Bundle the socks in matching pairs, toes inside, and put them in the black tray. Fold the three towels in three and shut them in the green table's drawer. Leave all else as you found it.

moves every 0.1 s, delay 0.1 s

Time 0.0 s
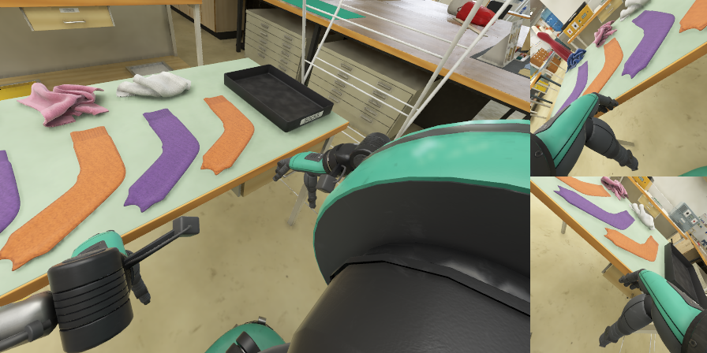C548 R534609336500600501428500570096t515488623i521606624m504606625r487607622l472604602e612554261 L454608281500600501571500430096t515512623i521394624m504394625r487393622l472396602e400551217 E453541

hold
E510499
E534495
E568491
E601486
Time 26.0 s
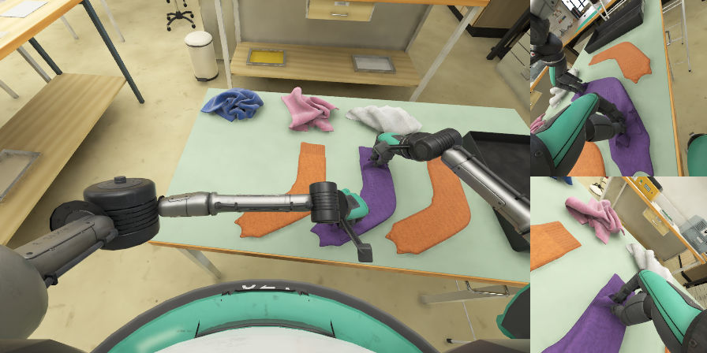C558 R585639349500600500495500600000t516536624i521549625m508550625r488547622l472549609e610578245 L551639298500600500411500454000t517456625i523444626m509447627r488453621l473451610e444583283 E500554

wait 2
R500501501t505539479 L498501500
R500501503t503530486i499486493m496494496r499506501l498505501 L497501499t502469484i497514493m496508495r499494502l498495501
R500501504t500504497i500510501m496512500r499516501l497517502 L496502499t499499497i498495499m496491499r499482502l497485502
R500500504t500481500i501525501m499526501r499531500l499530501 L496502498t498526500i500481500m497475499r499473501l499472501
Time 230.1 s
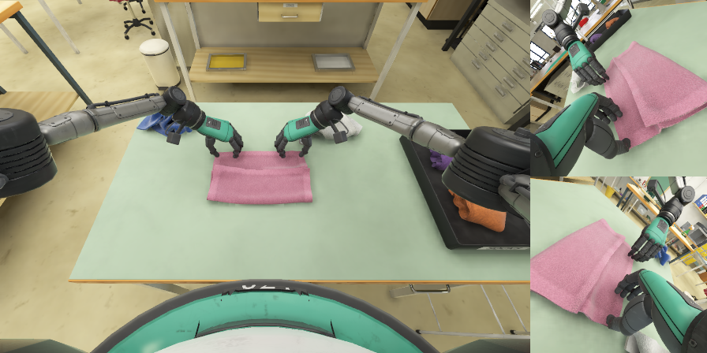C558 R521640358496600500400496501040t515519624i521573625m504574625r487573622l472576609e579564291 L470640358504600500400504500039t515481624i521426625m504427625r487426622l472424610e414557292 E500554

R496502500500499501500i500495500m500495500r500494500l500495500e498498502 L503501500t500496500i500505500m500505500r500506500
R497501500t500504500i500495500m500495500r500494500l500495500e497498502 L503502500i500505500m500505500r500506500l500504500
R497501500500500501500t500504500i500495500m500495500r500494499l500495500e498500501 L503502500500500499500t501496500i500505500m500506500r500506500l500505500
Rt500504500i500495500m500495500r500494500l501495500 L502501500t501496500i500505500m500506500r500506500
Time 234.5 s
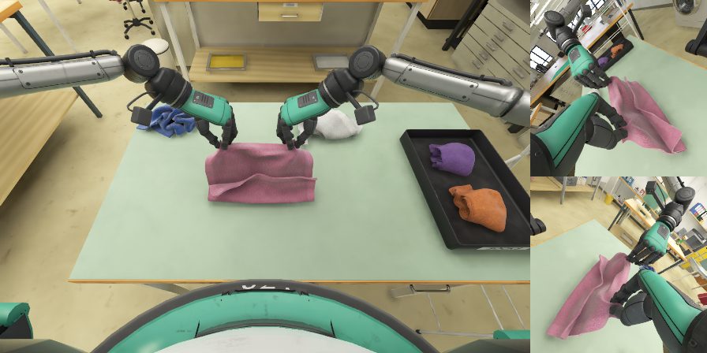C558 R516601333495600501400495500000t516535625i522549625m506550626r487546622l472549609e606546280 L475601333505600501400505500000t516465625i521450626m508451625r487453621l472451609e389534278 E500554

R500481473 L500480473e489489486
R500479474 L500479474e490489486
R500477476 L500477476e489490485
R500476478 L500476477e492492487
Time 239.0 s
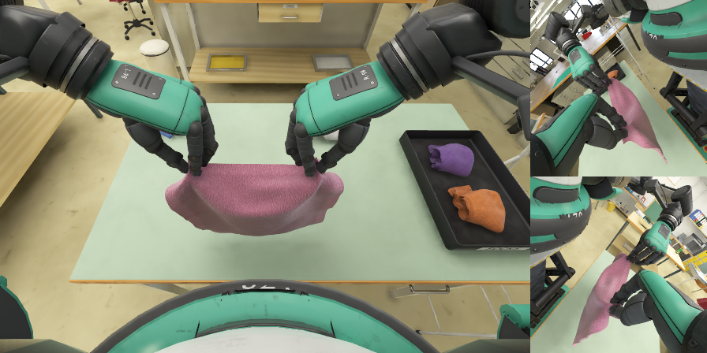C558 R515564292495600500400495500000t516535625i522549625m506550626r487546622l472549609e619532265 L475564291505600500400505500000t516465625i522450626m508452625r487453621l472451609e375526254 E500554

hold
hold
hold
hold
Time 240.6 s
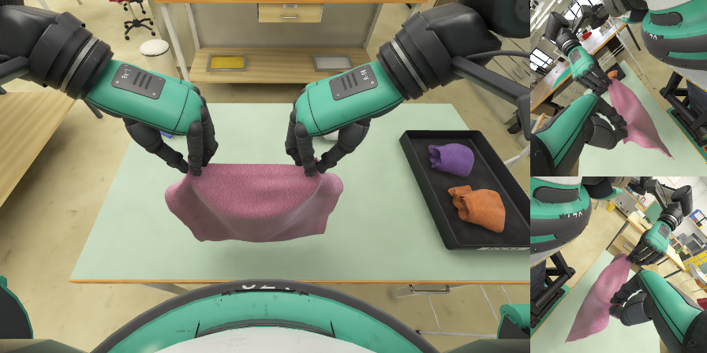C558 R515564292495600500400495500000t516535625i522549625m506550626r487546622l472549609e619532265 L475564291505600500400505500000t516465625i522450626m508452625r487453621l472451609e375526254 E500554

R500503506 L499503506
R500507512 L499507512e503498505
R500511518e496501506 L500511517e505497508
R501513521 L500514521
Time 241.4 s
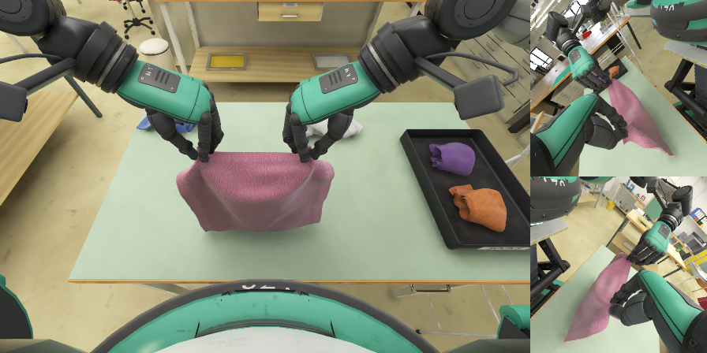C558 R516572305495600499400495500000t516535625i522549625m506550626r487546622l472549609e615535270 L475572304505600499400505500000t516465625i522450626m508452625r487453621l472451609e379525263 E500554

R500520526 L499519526
R500520526 L499520526
R500520526 L500521525
R500520525 L500521525e509503515
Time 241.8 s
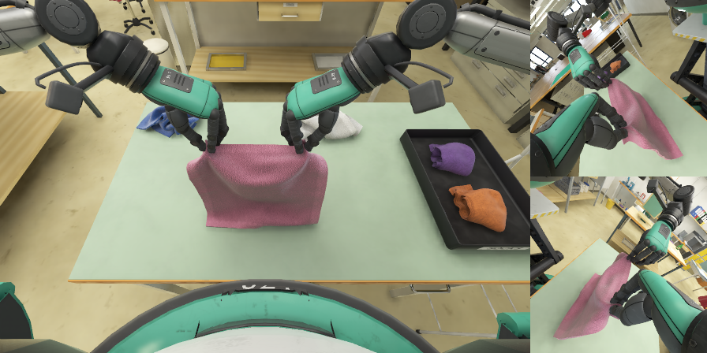C558 R516580316495600499400495500000t516535625i522549625m506550626r487546622l472549609e612538275 L475580316505600499400505500000t516465625i522450626m508452625r487453621l472451609e382527269 E500554

R500521524e491505510 L500521525
R500521524 L500521525
R500520525 L500521524
R500522523 L499522523
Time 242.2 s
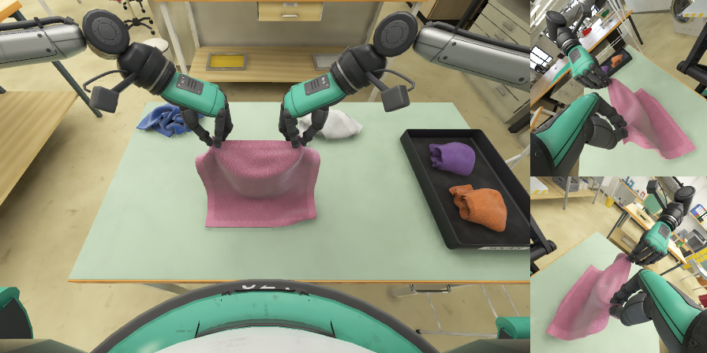C558 R515589326495600499400495500000t516535625i522549625m506550626r487546622l472549609e608541279 L475589326505600499400505500000t516465625i522450626m508452625r487453621l472451609e387530276 E500554

R500522523 L499522523
R500523523 L500522523
R500523524 L500523523
R500523523 L499523523
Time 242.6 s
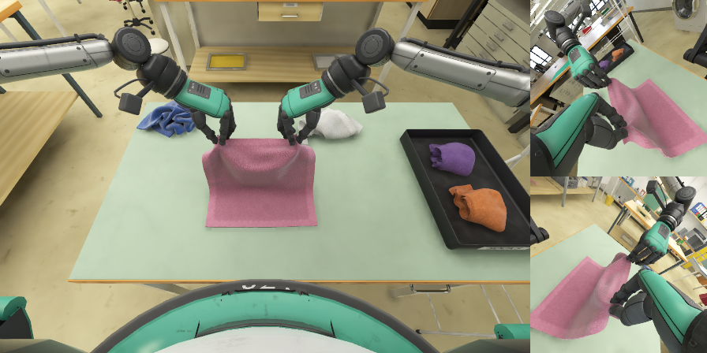C558 R516599336495600499400495500000t516535625i522549625m506550626r487546622l472549609e602546284 L475598336506600499400506500000t516465625i522450626m508452625r487453621l472451609e392534281 E500554

R500523523 L499523523
R500523522e485508509 L500523522e516509513
R500521520501500500500e485507509 L500522520
R500519518e486507507 L500520518
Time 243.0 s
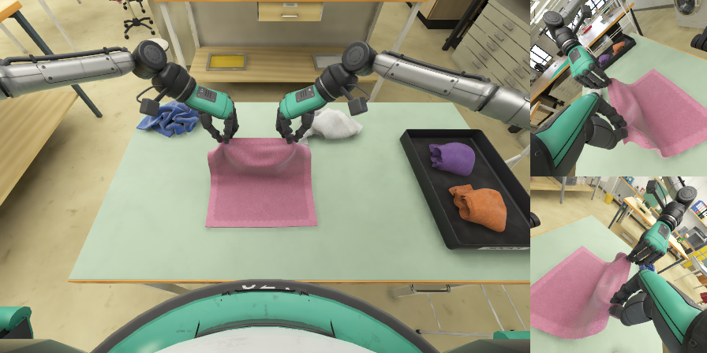C558 R516609346495600499400495500000t516535625i522549625m506550626r487546622l472549609e596550288 L475608345506600499400506500000t516465625i522450626m508452625r487453621l472451609e399539287 E500554

R500517514 L500517514501500501500
R500512511 L500512511
R500507506 L500506506
L500502502
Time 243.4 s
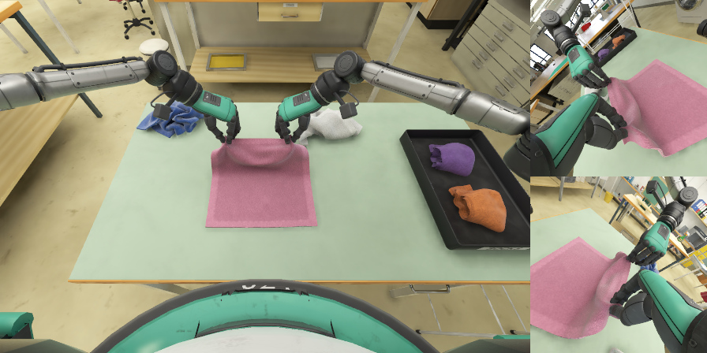C558 R516615351495600499400495500000t516535625i522549625m506550626r487546622l472549609e591553289 L475615351505600500400505500000t516465625i522450626m508452625r487453621l472451609e403542290 E500554

Rm499486492
hold
hold
hold
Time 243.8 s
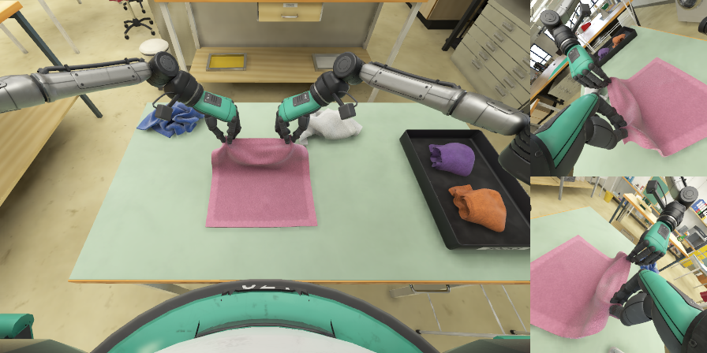C558 R516615352495600500400495500000t516535625i522549625m505550626r487546622l472549609e591553290 L475615351505600500400505500000t516465625i522450626m508452625r487453621l472451609e403542290 E500554

hold
R500498498503500500500 L500498498502500500500
R500497495505500500500 L500496496505500500500
R501496493507500500500 L500495493508500500500
R501496491509500500500 L500495491509500500500
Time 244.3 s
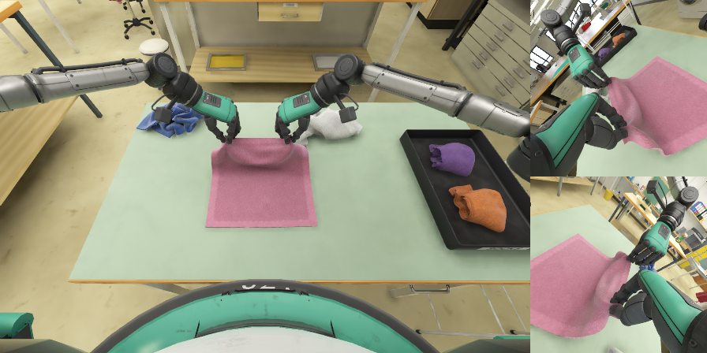C558 R516614351495600506400495500000t516535625i522549625m505550626r487546622l472549609e595552288 L475614350505600506400505500000t516465625i522450626m508452625r487453621l472451609e400541288 E500554

R501496490510500500500 L500496490510500500500
R501497489511500500500 L501497490511500500500
R501498489512500500500 L501498489512500500500
R500499488512499500500 L501499488512501500500
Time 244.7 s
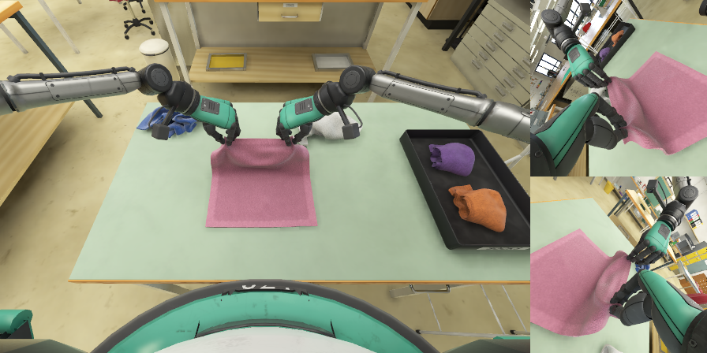C558 R516613347496597522400496500000t516535625i522549625m505550626r487546622l472549609e602551283 L475613347505597522400505501000t516465625i521450626m508452625r487453621l472451609e394539283 E500554

R500500487512499501500 L501500488512501500500
R501501487512500501500e514495487 L501501488512500500500e489493490
R502503487512500500500 L501503487512500500500e491491491
R502505487512500500500 L501505486512500500500e492495491
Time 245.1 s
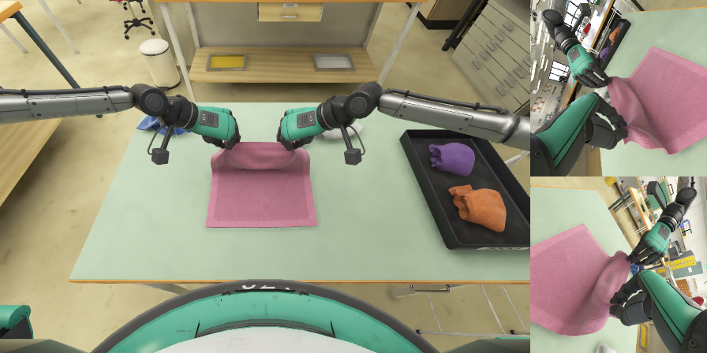C558 R516613343495592539400495498000t516535625i522549625m505550626r487546622l472549609e608549277 L475613342505592539400504502000t516465625i521450626m508452625r487453621l472451609e389536278 E500554

R502509486512500500500 L501509485512500500500
R501510486512500500500 L502511485512500500500
R501512486512500500500 L503512485512501500500
R501513487512500500500 L502512487512501500500
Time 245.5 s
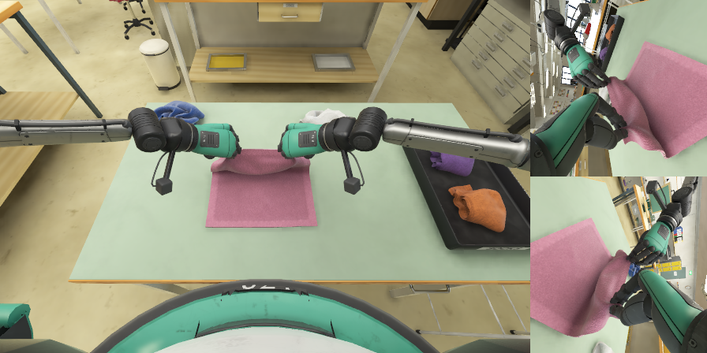C558 R517617337495584554400496498000t516535625i522549625m505550626r487546622l472549609e612552271 L476617337505584554400504503000t516465625i521450626m508452625r487453621l472451609e386540274 E500554

R501514489511500500500 L501514489511500500500
R501515490510500500500 L501516491511500500500
R501517492510500500500 L501518492510500500500
R502518493509500500500 L500519494509500500500
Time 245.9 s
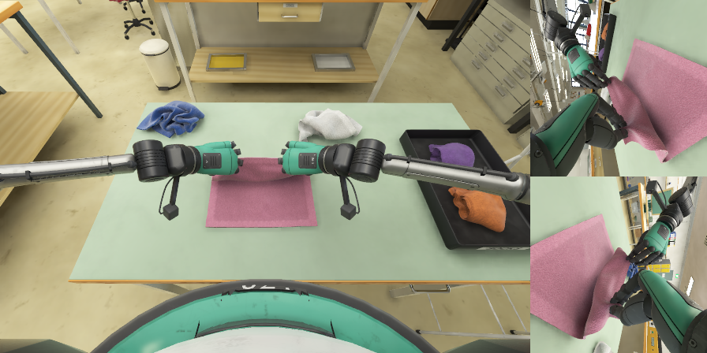C558 R517622334495576564400496497000t516535625i522549625m505550626r487546622l472549609e613557266 L477622334506576564400504504000t516466625i521450626m508452625r487453621l472451609e384549268 E500554

R502519496507500500500 L500519496507500501500
R501518498505500500500 L500518497506500501500
R500517499503500499500 L500517499
R499515500 L500516500
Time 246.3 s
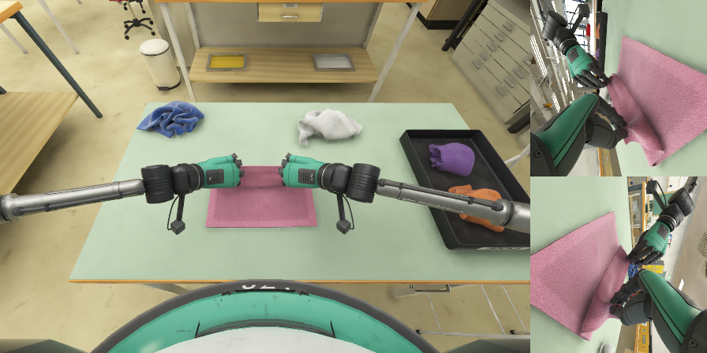C558 R518631333495570571400496497000t516535625i522549625m505550626r487546622l472549609e612566260 L477631332505570571400503503000t516466625i521450625m508452625r487453621l472451609e384561262 E500554

R499512501501500500500 L500512501
R500509501 L500509500
R500505500 L500505500
hold
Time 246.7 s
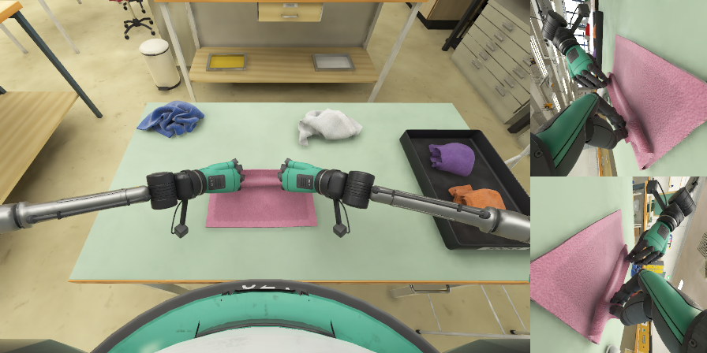C558 R518635333495570572400496497000t516535625i522549625m505550626r487546622l472549609e610569260 L477635332505570571400503504000t516466625i521450625m508452625r487453621l472451609e386564261 E500554

hold
R501500500
L500499500
R500496502499500500500 L500495503
R500491505498500500500 L500491505498500500500
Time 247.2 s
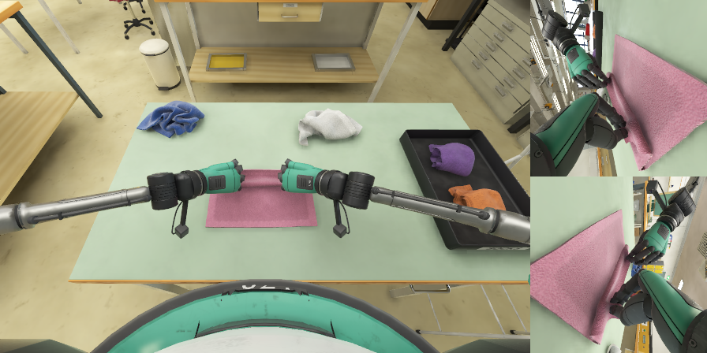C558 R518634333495570571400496497000t516535625i522549625m505550626r487546622l472549609e611568260 L477634333505570571400503503000t516466625i521450625m508452625r487453621l472451609e386563262 E500554

R500486509497500500500 L499487509497500500500
R500485511496500500500 L499484511496500500500
R500484515495500500500 L500484515495500500500
R500486518494500500500 L501485518494500500500
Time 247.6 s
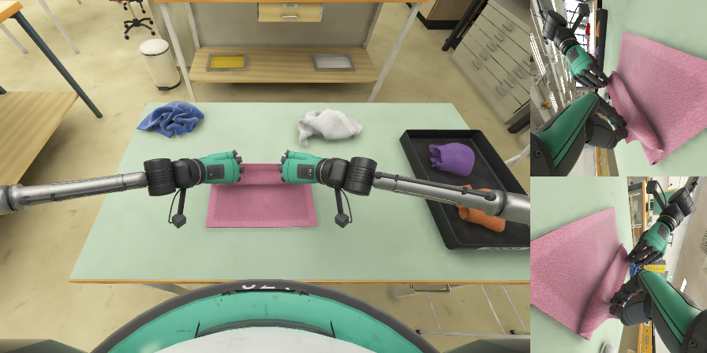C558 R518629337495574567400496497000t516535625i522549625m505550626r487546622l472549609e611562266 L477629337505574567400504503000t516466625i521450625m508452625r487453621l472451609e386556268 E500554

R500491522492499500500 L501490522492500500500
R500496523491499500500 L501496524491500499500
R500498525491500500500 L500499526491500499500
R500500525490501500500 L501500525491500500500
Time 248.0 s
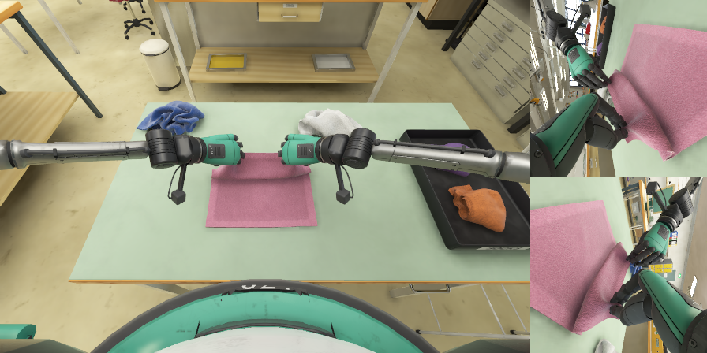C558 R518627345495580560400496497000t516535625i522549625m505550626r487546622l472549609e608554275 L477627345506580560400505503000t516466625i521450626m508452625r487453621l472451609e389546277 E500554

R501500526491501499500 L500499526491500500500e549440543
R501501526491500499500e482493518 L497499528492499500500e551451535
R500502524491500500500e484509511 L497500527492499501500e541474523
R499504522491500501500e484515508 L499504524491500501500e529496515
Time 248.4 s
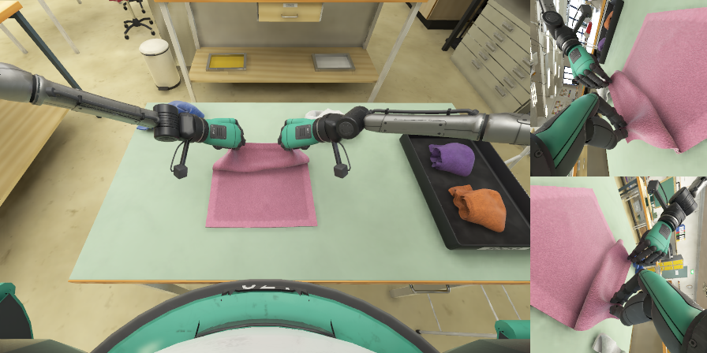C558 R518628357496588547400496498000t516535625i522549625m505550626r487546622l472549609e599548286 L477627357506587548400505503000t516466625i521450626m508452625r487453621l472451609e410524295 E500554

R499506523492500501500e482515509 L499507522491500501500e524506512
R499509522493500500500 L498510521492500500500e522511510
R499511521493500500500 L500512521492499500500e522516509
R500511521493500500500 L501511521493499500500e521520508
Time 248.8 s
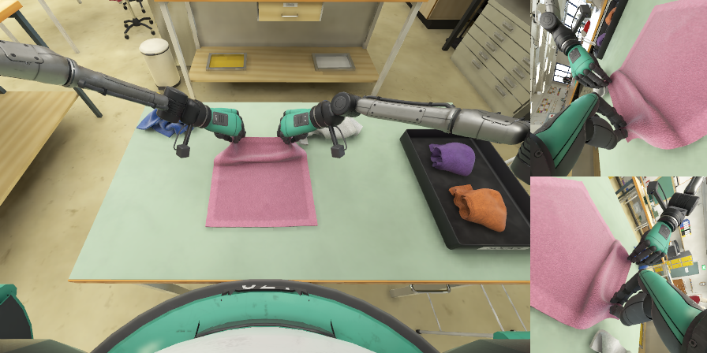C558 R518631366495593537400495498000t516535625i522549625m505550626r487546622l472549609e590554290 L477631366505593537400505502000t516465625i521450626m508452625r487453621l472451609e420528299 E500554

R500512519494500500500 L501512518494500500500e519523506
R500511516496500500500 L500511516496500500500e515523504
R500510512497500500500 L500510512497500500500e512521502
R500507509 L500508509
